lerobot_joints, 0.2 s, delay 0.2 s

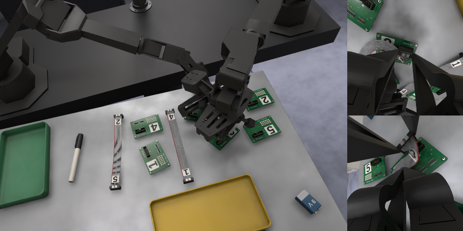R joints 66 50 60 -48 42 -81, 426 91 17, 68 29 -67, 6 -94 -34, 0. L joints 44 48 45 2 87 -107, 459 73 48, -3 -3 -100, 49 -87 1, 24. Camera 762 -80 630, -55 8 -83, 27 96 -9
{"right_j1.pos": 65.5, "right_j2.pos": 50.2, "right_j3.pos": 59.7, "right_j4.pos": -48.0, "right_j5.pos": 41.8, "right_j6.pos": -81.3, "right_grip.pos": 0, "left_j1.pos": 44.0, "left_j2.pos": 48.1, "left_j3.pos": 44.7, "left_j4.pos": 2.3, "left_j5.pos": 87.1, "left_j6.pos": -106.7, "left_grip.pos": 36}

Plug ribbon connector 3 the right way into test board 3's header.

{"right_j1.pos": 65.5, "right_j2.pos": 50.2, "right_j3.pos": 59.7, "right_j4.pos": -48.0, "right_j5.pos": 41.8, "right_j6.pos": -81.2, "right_grip.pos": 0, "left_j1.pos": 44.4, "left_j2.pos": 48.6, "left_j3.pos": 44.8, "left_j4.pos": 2.3, "left_j5.pos": 86.5, "left_j6.pos": -106.4, "left_grip.pos": 21}
